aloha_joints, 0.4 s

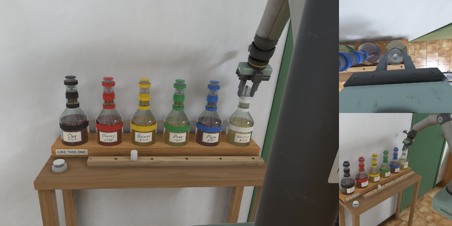R joints 8 32 -11 90 18 39 -26, 658 -149 983, 35 -1 -93, -2 -100 0, 37. Torso joints 496. Base. Camera -205 273 1228, 92 -14 -35, -13 -99 6
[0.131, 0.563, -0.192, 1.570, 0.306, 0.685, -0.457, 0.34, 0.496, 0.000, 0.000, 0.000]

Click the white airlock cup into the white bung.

[0.123, 0.566, -0.200, 1.560, 0.295, 0.700, -0.447, 0.46, 0.496, 0.000, 0.000, 0.000]
